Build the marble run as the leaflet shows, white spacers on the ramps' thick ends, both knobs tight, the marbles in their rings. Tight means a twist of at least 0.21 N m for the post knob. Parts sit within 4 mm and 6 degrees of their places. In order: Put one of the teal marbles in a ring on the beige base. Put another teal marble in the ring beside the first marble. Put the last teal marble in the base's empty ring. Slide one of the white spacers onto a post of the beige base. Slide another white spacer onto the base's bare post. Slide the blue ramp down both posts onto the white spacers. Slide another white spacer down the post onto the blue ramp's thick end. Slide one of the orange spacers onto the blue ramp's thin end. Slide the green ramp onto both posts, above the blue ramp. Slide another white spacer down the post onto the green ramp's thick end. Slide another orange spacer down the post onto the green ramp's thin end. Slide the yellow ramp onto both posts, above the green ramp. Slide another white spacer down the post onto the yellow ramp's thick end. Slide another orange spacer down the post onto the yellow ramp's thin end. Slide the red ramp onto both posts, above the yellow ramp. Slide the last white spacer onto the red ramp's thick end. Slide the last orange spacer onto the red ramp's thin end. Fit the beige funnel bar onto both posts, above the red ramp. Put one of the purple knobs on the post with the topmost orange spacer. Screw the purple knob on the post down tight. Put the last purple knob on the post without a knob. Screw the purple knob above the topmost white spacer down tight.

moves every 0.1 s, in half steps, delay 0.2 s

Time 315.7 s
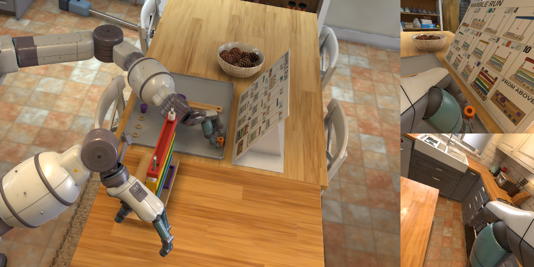C541 R495767456500600500585500447119t521486652i530630654m506630655e378772441 L557831618552582477460500409006t521462653i524424654m509446586e446788695

L500464500
L500438500500502500500m500500496
L500422500500506500500e494460508
L502406501500510500500m500499498e494452508
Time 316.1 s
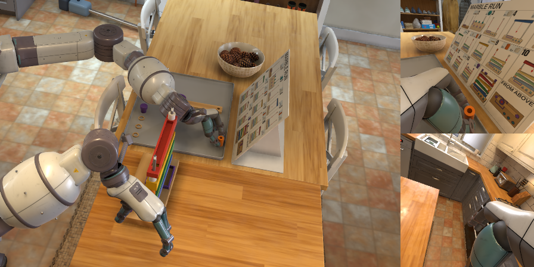C541 R495767456500600500585500447119t521486652i530630654m506630655e378772441 L557827618552582477459500409006t521461653i524424654m509446582e446785695

L502394501500514500500e489450513
L501390502500518500500e488452516
L501386502500520500500e486452516
L501388504500520500500e487454514
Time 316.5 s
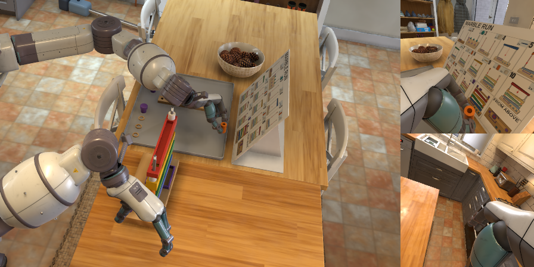C541 R495767456500600500585500447119t521486652i530630654m506630655e378772441 L557807618550582473452500412007t521461653i524424654m509445579e444775697

L503386503499518498500e488452508
L499390498500518500500e485452506
L493394491500520500500e488454501
L480406473498522501500
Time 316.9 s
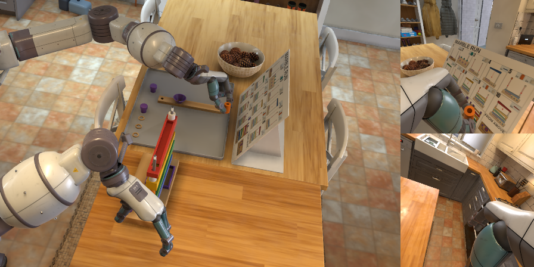C541 R495767456500600500585500447119t521486652i530630654m506630655e379772441 L557784618546582466441500419007t521461653i524424654m509445579e441766699

L457440446498522501500
L442466423499520498500
L438480414499520498500e501488489
L437486412500520500500e502486485
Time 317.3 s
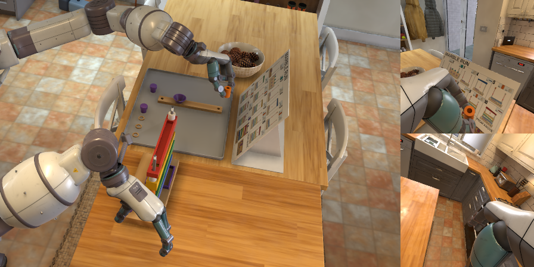C541 R495767456500600500585500447119t521486652i530630654m506630655e379772441 L551768610540582459429499429007t521461653i524424654m509445579e440760698

L435486412500520500500e503488482
L433488413500520500500e506490477
L433488413499518502500e505490476
L435488412499518502500e506488471
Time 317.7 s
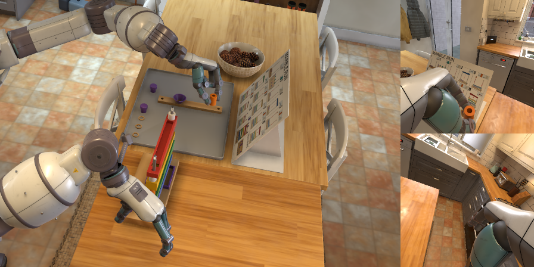C541 R495767456500600500585500447119t521486652i530630654m506630655e379772441 L537764592535582454420501440007t521461653i524424654m509445579e441757694

L435486412501520502500e506486469
L435486412500520500500e506488469
L436486414500520500500e508490462
L435486412498520501500e509490458
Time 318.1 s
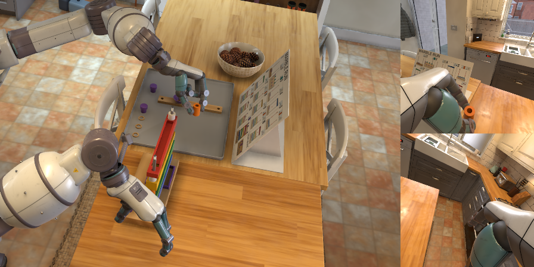C541 R495767456500600500585500447119t521486652i530630654m506630655e378772441 L522762572528582450412500452007t521461653i524424654m509445579e442755688

L435486412498520501500e507488459
L435486412500520500500
L433486413501520502500
L436488416501518502500
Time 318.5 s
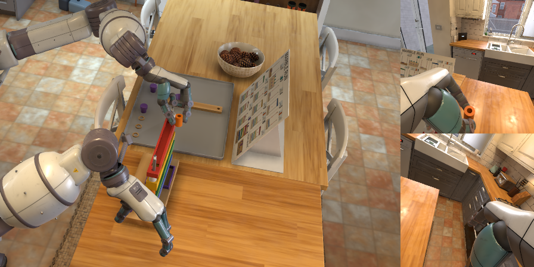C541 R495767456500600500585500447119t521486652i530630654m506630655e379772441 L508759554521582446406500465007t521461653i524424654m509445579e444752679

L442490421498516501500e503486453
L452490435498514501500t502492498m500499499
L466492454500512500500
L480494474
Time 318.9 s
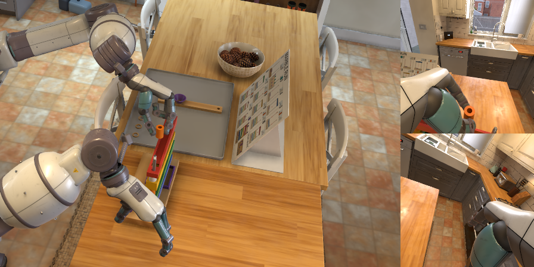C541 R495767456500600500585500447119t521486652i530630654m506630655e379772441 L497757539514582445403500475007t521461653i524424654m509445579e445750669

L493498490
L499500498498502501500
hold
hold
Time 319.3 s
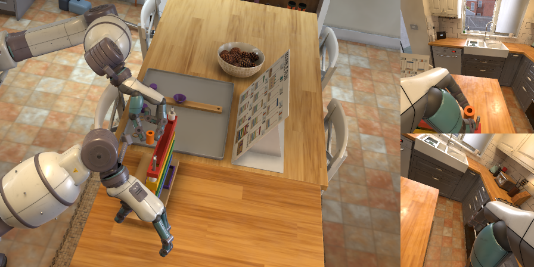C541 R495767456500600500585500447119t521486652i530630654m506630655e379772441 L494756534512582444402500479007t522461653i524424654m509444578e445750667

hold
hold
hold
L509502481
L519506463
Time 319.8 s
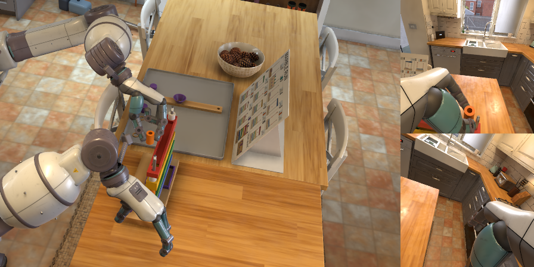C541 R495767456500600500585500447119t521486652i530630654m506630655e378772441 L494756534512582444402500479007t522461653i524424654m509444578e445750667

L521516458
L518522470
L509524487e504508491
L501524498e502504499
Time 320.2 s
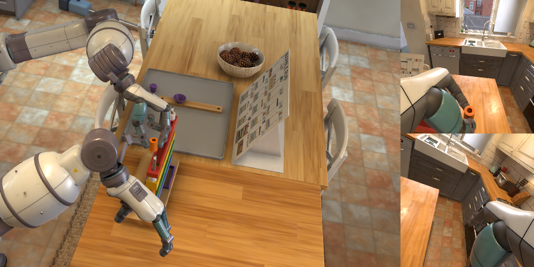C541 R495767456500600500585500447119t521486652i530630654m506630655e378772441 L497759527511582444402499480007t522461653i524424654m509444578e446751660

L499524502
L500528500
L500542500
L500554500
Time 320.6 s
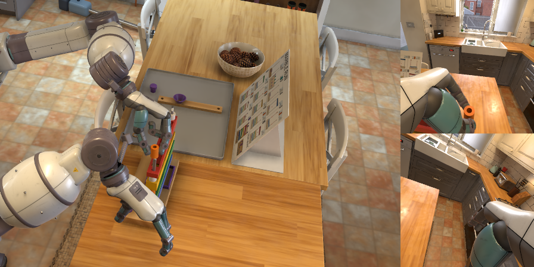C541 R495767456500600500585500447119t521486652i530630654m506630655e378772441 L498765526512582444402500479007t522461653i524424654m509444578e447753661

L500558500e507526510
L498546501
L498524501
hold
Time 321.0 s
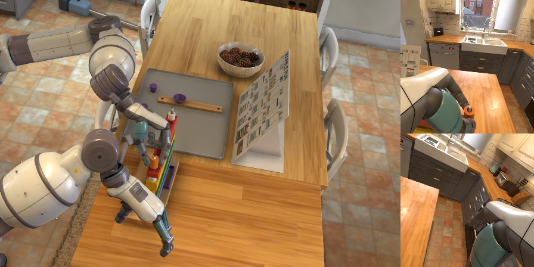C541 R495767456500600500585500447119t521486652i530630654m506630655e378772441 L498774526512582444402500479007t522461652i524423655m509444578e448758663

hold
hold
L498500501t500497499i500504499
Lt501500500i500501500
Lt500501500i500499500
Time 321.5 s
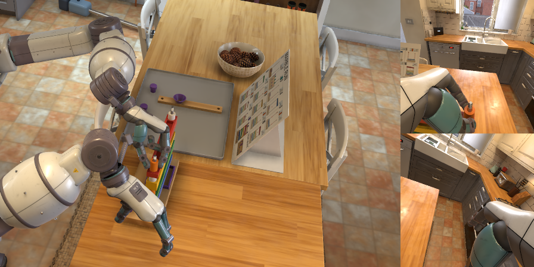C541 R495767456500600500585500447119t521486652i530630654m506630655e378772441 L498775526512582444402500479007t523460652i524423655m509444578e448759663

Lt500501500
Lt500501500
Lt500502500i500499500
Lt500505500i500495500m500500501
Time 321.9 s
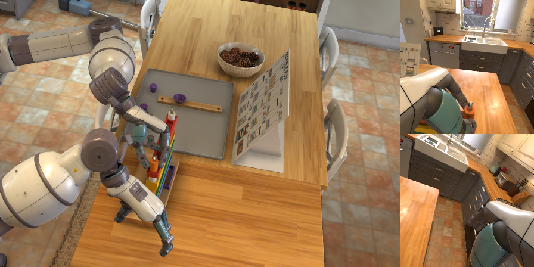C541 R495767456500600500585500447119t521486652i530630654m506630655e378772441 L498775526512582444402500479009t523462653i523421655m509444578e448759663

Lt499509500i498490499m500501506
Lt499512501i498489500m500501507
Lm500500507
Lm499500507
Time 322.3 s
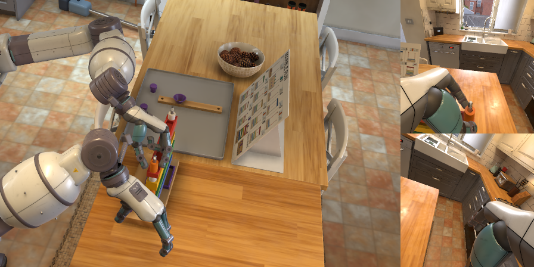C541 R495767456500600500585500447119t521486652i530630654m506630655e378772441 L498775526512582444402500479022t522471653i522412654m509445583e448759663

Lm499500507
Lm500501505
Lm500500502
L498488507m500500501
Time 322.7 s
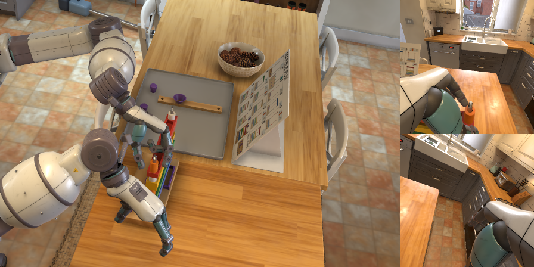C541 R495767456500600500585500447119t521486652i530630654m506630655e378772441 L498775526512582444402500479029t522476654i522408655m508446592e448759663

L495470520
L488452532500498500500m500500501
L479446542502496499500e487466527
L453454539504492501500e484458523
